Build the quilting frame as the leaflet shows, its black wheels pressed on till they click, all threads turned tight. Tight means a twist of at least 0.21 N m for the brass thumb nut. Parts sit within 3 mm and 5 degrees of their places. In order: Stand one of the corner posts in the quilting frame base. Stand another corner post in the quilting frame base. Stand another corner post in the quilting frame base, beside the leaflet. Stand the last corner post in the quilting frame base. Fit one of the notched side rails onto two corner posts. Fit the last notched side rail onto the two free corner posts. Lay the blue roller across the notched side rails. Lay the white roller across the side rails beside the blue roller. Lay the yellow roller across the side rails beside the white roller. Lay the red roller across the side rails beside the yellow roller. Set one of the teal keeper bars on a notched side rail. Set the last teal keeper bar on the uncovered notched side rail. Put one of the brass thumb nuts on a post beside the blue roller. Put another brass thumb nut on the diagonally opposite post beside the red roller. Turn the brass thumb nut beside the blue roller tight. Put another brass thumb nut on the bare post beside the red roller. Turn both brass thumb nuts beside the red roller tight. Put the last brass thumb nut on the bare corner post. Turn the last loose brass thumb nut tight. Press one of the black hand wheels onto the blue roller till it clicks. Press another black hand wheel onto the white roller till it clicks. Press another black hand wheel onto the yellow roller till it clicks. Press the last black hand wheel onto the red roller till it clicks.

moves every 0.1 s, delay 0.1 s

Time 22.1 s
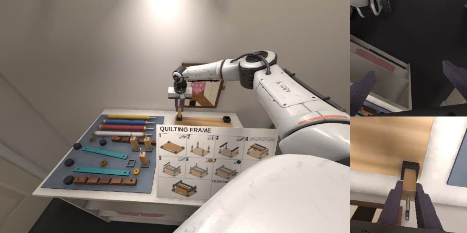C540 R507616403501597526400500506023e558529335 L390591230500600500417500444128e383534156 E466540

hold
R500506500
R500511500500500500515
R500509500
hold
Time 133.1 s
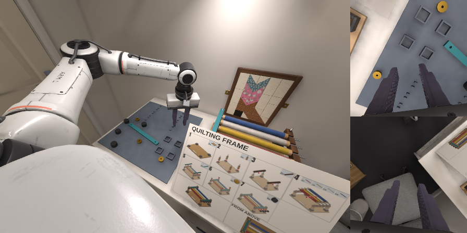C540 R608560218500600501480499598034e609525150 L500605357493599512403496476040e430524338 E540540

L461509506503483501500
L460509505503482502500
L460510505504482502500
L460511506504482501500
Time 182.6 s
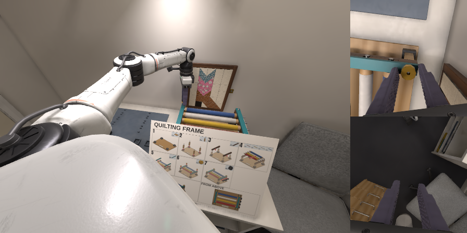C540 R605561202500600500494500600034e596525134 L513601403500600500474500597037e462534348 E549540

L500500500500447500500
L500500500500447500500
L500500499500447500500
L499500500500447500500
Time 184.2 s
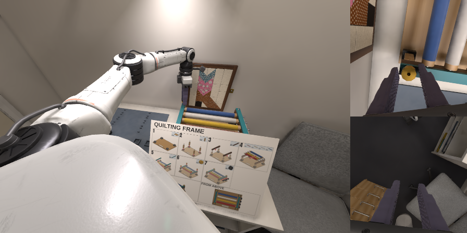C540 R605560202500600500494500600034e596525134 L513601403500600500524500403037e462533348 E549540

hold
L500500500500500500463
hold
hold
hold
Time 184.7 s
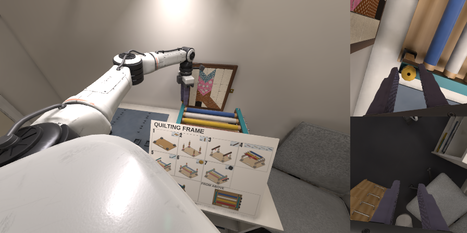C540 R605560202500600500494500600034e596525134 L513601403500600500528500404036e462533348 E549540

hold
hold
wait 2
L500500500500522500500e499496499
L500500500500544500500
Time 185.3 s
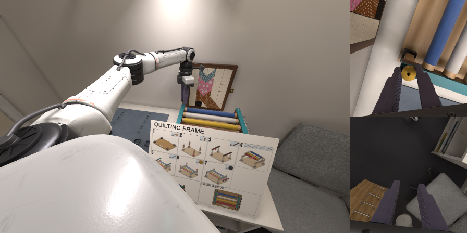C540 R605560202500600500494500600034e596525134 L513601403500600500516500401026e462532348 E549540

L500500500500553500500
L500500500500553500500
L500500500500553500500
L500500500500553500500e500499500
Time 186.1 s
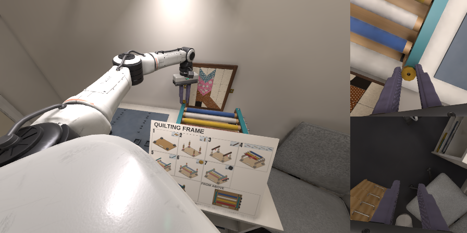C540 R605560202500600500494500600034e596525134 L513601403500600500401500487026e462533348 E549540

L501500500500553500500
L501500500500553500500
L501500500500553499500
L500500500500553499500
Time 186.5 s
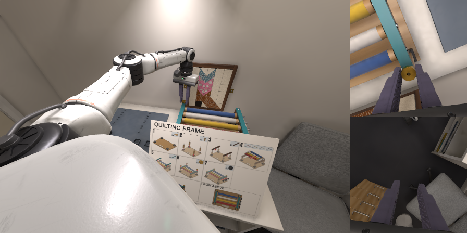C540 R605560202500600500494500600034e596525134 L513601403500600500421500561026e462533348 E549540

L501500500500553500500e501498500
L501500500500553500500
L501500500500554500500
L501500500499554499500
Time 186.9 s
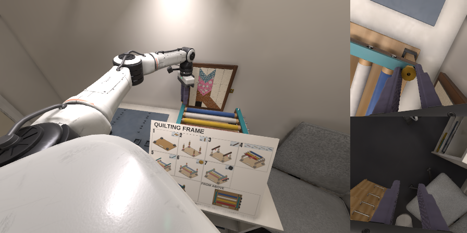C540 R605560202500600500494500600034e596525134 L513601403499600500489500599026e462534348 E549540

L501500500499553499500
L501500500500553499500e498500500
L501500500500553499500
L500500500500553500500
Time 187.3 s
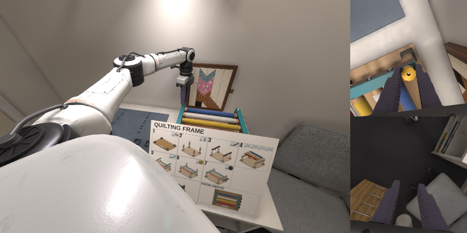C540 R605561202500600501494499600034e596525134 L513601403500600500563500577026e462534348 E549540

L501500500500553500500
L500500500500550499511e498498500
L500500500500531499500
L500500500500511500500
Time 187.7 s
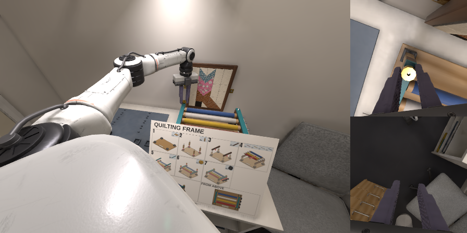C540 R605560202500600500494500600034e596525134 L513601403500600500598500522026e462534348 E549540

L501500500500502500500
hold
hold
hold
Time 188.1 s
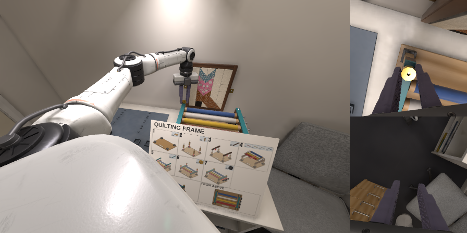C540 R605560202500600500494500600034e596525134 L513601403500600500598500520037e462534348 E549540

hold
hold
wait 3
L499500500
hold
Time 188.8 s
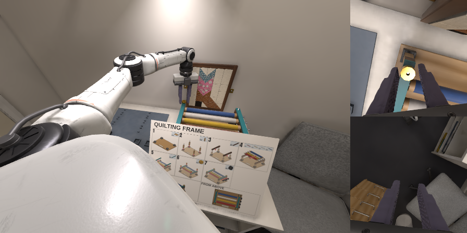C540 R605560202500600500494500600034e596525134 L513601403500600500598500520037e462534348 E549540

L499500500
hold
hold
L500500500500478500500
L500500500500456500500
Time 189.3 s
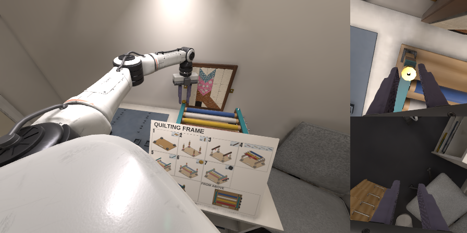C540 R605560202500600500494500600034e596525134 L513601403500600500597500524037e462534348 E549540

L500500500500447500500
L500500500500447500500e500497500
L500501500500447500500
L500500500500447500500
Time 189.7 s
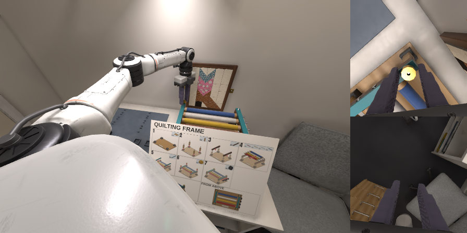C540 R605560202500600500494500600034e596525134 L513601403500600500552500585037e461534348 E549540

L499500500500446500500
L500500500500446500500
L501500499500447500500e501497500
L501500500499447500500
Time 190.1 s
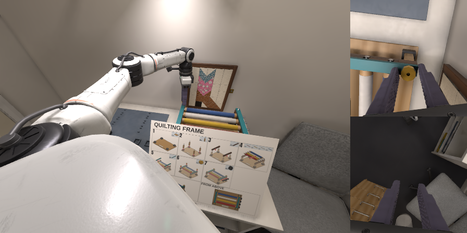C540 R605561202500600500494500600034e596525134 L513601403500600500474500597037e461534348 E549540

L500499500499447500500
L500500500500447500500
L500500500500447500500e500496500
L499500500500446500500
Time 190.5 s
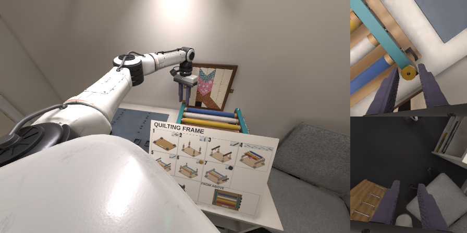C540 R605560202500600500494500600034e596525134 L513601403500600500413500549037e462533348 E549540

L500499500500446500500
L500501500500447500500
L500501500500447500500
L500500500500447500500
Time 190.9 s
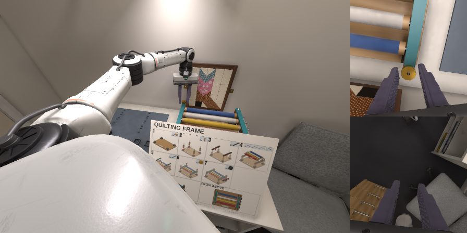C540 R605560202500600500494500600034e596525134 L513601403500600500404500472037e462533348 E549540

L500500500500447500500e501498500
L500500500500447500500
L500499500500447500500
L500500500500447500500e499498499
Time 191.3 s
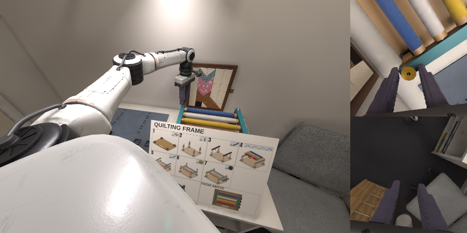C540 R605560202500600500494500600034e596525134 L513601403500600500453500412037e462533348 E549540

L500500500500446500500
L500500500500450500500
L500501500500469500500
L500500500500489500500
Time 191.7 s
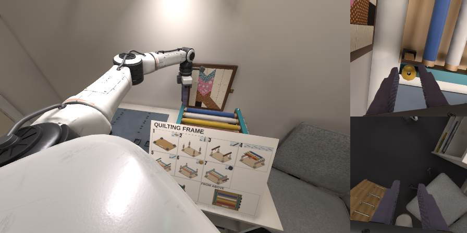C540 R605561202500600500494500600034e596525134 L513601403500600500525500403037e462533348 E549540

hold
L500500500500500500463
hold
hold
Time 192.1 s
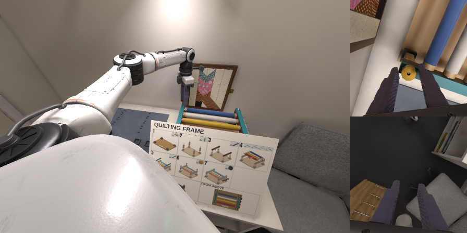C540 R605561202500600500494500600034e596525134 L513601403500600500530500404037e462533348 E549540

hold
hold
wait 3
L500500500500523499500
L500500500500545499500e498498500
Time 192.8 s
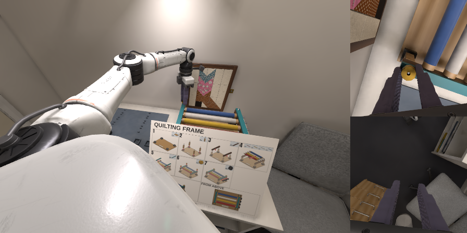C540 R605561202500600500494500600034e596525134 L513601403500600500525500403026e462533348 E549540

L500500500500552500500
L500500500500553500500
L500500500500553500500
L500500500500553500500
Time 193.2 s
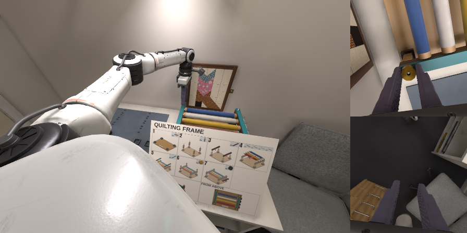C540 R605561202500600500494500600034e596525134 L513602403500600500450500414026e462533348 E549540

L500500500500553500500e501499500
L500500500500553500500
L500500500500553500500
L500500500500553500500
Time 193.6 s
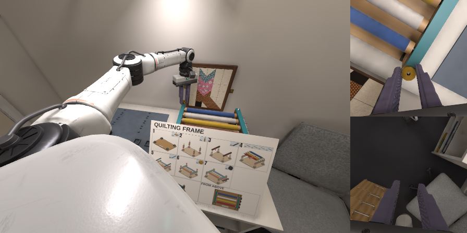C540 R605561202500600500494500600034e596525134 L513601403500600500403500475026e462534348 E549540

L500500500500554500500e499498499
L500500500500554500500
L500500500500553500500
L500500500500553500500
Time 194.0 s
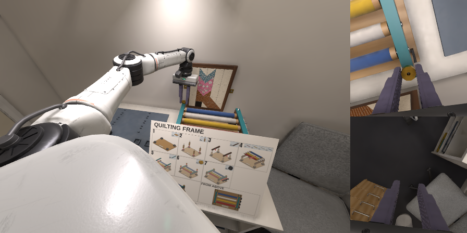C540 R605561202500600500494500600034e596525134 L513602403500600500415500553026e462534348 E549540

L500500500500553500500
L500500500500553499500e499497500
L500500500500553499500
L500500500500553500500
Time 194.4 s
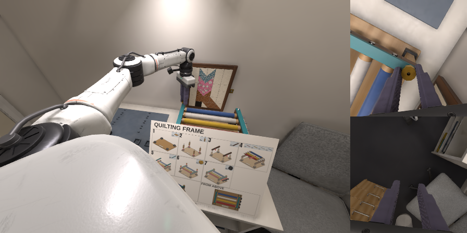C540 R605560202500600500494500600034e596525134 L513601403500600500478500598026e461533348 E549540

L500500500500553500500
L500500500500554500500
L500500500500554500500
L500500500500553500500e501497500
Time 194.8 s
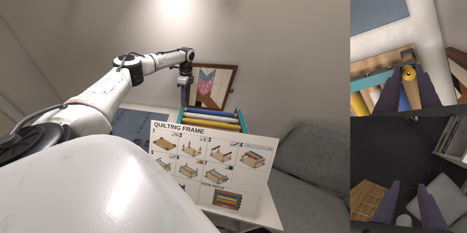C540 R605560202500600500494500600034e596525134 L513601403500600500555500584026e462535348 E549540

L500500500500553500500
L500500500500549500511
L500500500500531500500
hold
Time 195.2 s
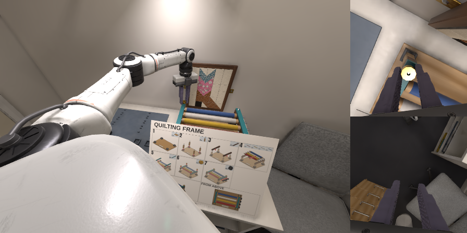C540 R605561202500600500494500600034e596525134 L513602403500600500597500526026e462534348 E549540

L500500500500502500500
hold
hold
hold
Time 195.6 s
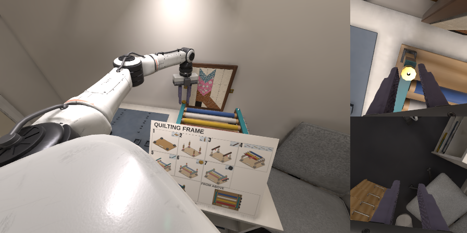C540 R605561202500600500494500600034e596525134 L513602403500600500598500521037e462534348 E549540

hold
L500500500500478500500
L500500500500455500500
L500500500500447500500
L500500500500447500500e500498500
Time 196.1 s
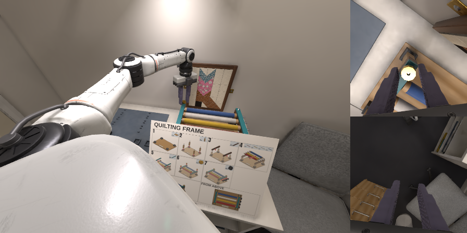C540 R605561202500600500494500600034e596525134 L513602403500600500574500567037e462535348 E549540

L500500500500447500500
L500499500500447500500
L500500499500447500500e499498500
L500500500500447500500
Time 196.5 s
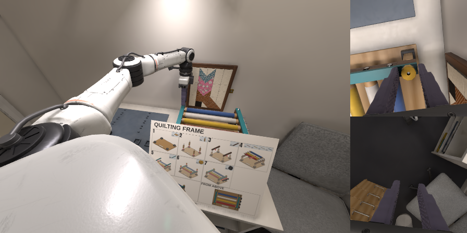C540 R605561202500600500494500600034e596525134 L513602403500600500504500600037e461534348 E549540

L500500500500447500500
L500500500499447500500
L500500500499447500500e501498499
L500500500500447500500
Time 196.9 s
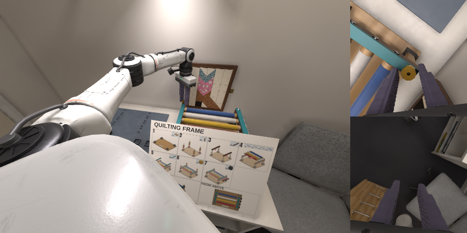C540 R605560202500600500494500600034e596525134 L513602403500600500431500572037e462534348 E549540

L500500500500447500500
L500500500500446500500e500499500
L500500500500446500500
L500500500500447500500
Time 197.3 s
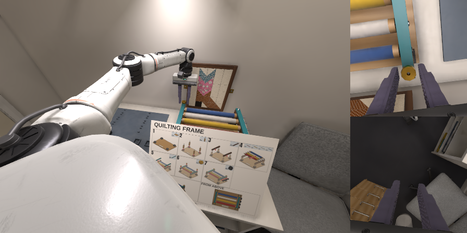C540 R605561202500600500494500600034e596525134 L513601403500600500400500500037e461534348 E549540

L499500500500447500500e500497500
L500500500500447500500
L501499499500447500500
L500500500500447500500
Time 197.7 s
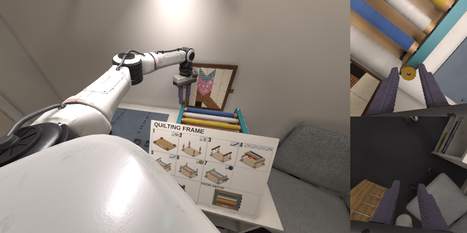C540 R605560202500600500494500600034e596525134 L513601403500600500430500429037e462533348 E549540

L500501500500447500500
L500501500500447500500e500496499
L500500500500447500500
L500499500500450499500
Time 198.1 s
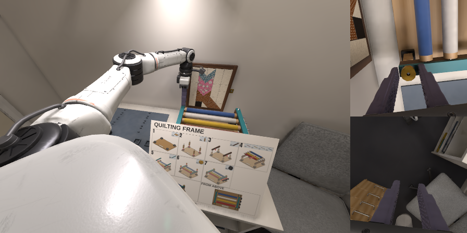C540 R605560202500600500494500600034e596525134 L513602403500600500502500400037e462532348 E549540

L500500500500469499500
L500500501500489500500
L500500500
L500500500500500500463
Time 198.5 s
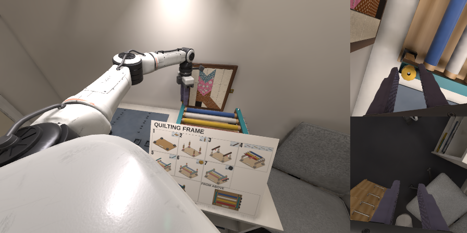C540 R605561202500600500494500600034e596525134 L513602403500600500529500404037e462532348 E549540

hold
L500500500
hold
hold
hold
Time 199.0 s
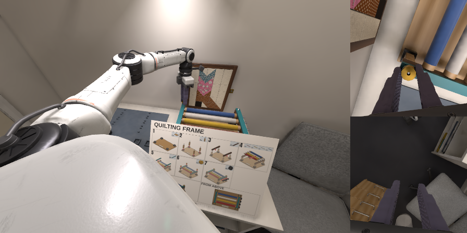C540 R605561202500600500494500600034e596525134 L513602403500600500530500404027e462532348 E549540

L500500500500522500500
L500500500500545500500
L500500500500553500500e501498500
L500500500500553500500
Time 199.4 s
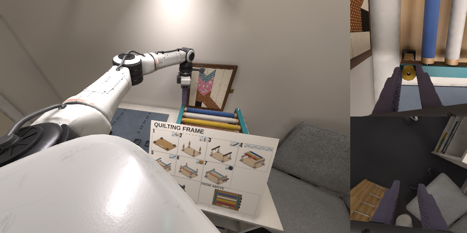C540 R605561202500600500494500600034e596525134 L513601403500600500478500403027e462532348 E549540

L500500500500553500500
L500500500500553500500
L500500500500553500500
L500500500500553500500
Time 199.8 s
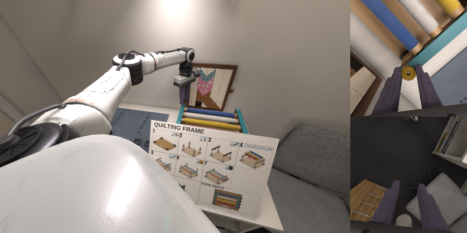C540 R605560202500600500494500600034e596525134 L513601403500600500415500448027e462533348 E549540

L500500500500553500500e501497500
L500500500500553500500
L500500500500554500500
L500500500500554500500
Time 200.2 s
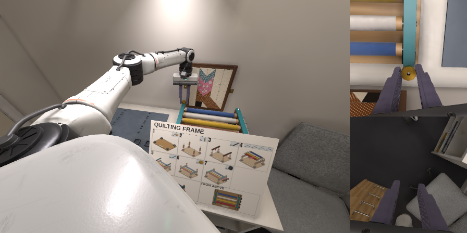C540 R605561202500600500494500600034e596525134 L513602403500600500403500525027e462533348 E549540

L500500500500553500500
L500500500500553500500
L500500500500553500500e499498499
L500500500500553500500
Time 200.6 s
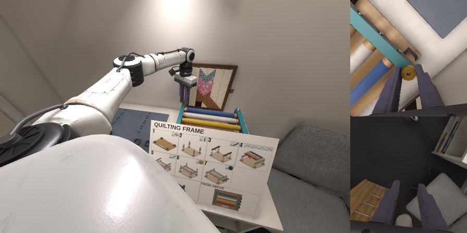C540 R605560202500600500494500600034e596525134 L513602403500600500450500587027e462534348 E549540

L500500500500553500500
L500500500500553500500
L500500500500553500500
L500500500500554500500e499497499
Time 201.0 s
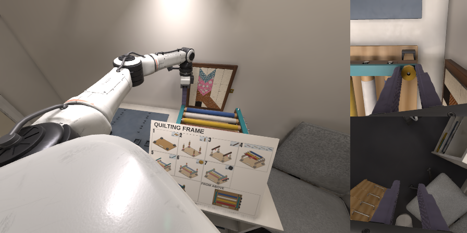C540 R605560202500600500494500600034e596525134 L513601403500600500527500596027e462535348 E549540

L500500500500554500500
L500500500500553500500
L500500500500553500500
L500500500500549500510
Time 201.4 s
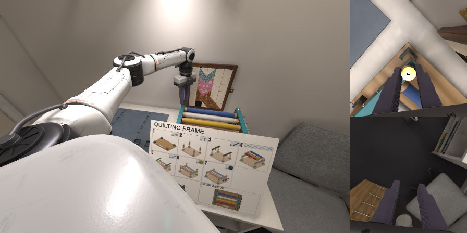C540 R605560202500600500494500600034e596525134 L513601403500600500588500548027e462534348 E549540

L500500500500531500500
hold
L500500500500502500500
hold
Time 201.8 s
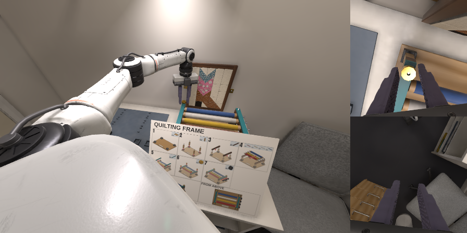C540 R605560202500600500494500600034e596525134 L513601403500600500598500521037e461535348 E549540

hold
L500500500500477500500e501496500
L500500500500455500500
L500500500500448500500
